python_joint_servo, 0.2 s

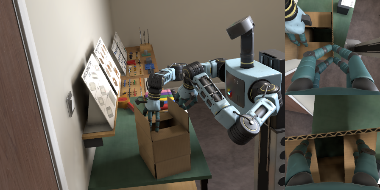R joints 92 9 -79 71 76 -95 149, 565 -2 1028, 24 0 -97, 1 -100 0, 112, tips 18 -66 131, 19 67 131, -19 66 131, -19 -66 131. L joints 78 43 -43 112 105 -100 76, 411 92 1140, 4 -50 -87, -100 -9 0, 0, tips 19 5 130, 19 -8 130, -19 -5 130, -19 9 130. Torso joints 677. Base. Camera 823 1418 1756, -15 -92 -37, -97 21 -11
right.servo_j([1.612, 0.161, -1.374, 1.241, 1.331, -1.655, 2.606])
right.gripper.move(0.112)
right.move_thumb(0.018, -0.066, 0.131)
right.move_index(0.019, 0.067, 0.131)
right.move_middle(-0.019, 0.066, 0.131)
right.move_ring(-0.019, -0.066, 0.131)
left.servo_j([1.355, 0.748, -0.754, 1.961, 1.828, -1.742, 1.332])
left.gripper.move(0.000)
left.move_thumb(0.019, 0.005, 0.130)
left.move_index(0.019, -0.008, 0.130)
left.move_middle(-0.019, -0.005, 0.130)
left.move_ring(-0.019, 0.009, 0.130)
torso.move(0.677)
base.move(0.000, 0.000, 0.000)

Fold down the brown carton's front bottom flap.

right.servo_j([1.609, 0.163, -1.376, 1.242, 1.328, -1.651, 2.607])
right.move_middle(-0.019, 0.061, 0.134)
right.move_ring(-0.019, -0.062, 0.132)
left.servo_j([1.317, 0.767, -0.766, 2.013, 1.795, -1.703, 1.370])
left.move_thumb(0.019, 0.002, 0.130)
left.move_index(0.019, -0.004, 0.129)
left.move_middle(-0.019, -0.001, 0.129)
left.move_ring(-0.019, 0.005, 0.129)
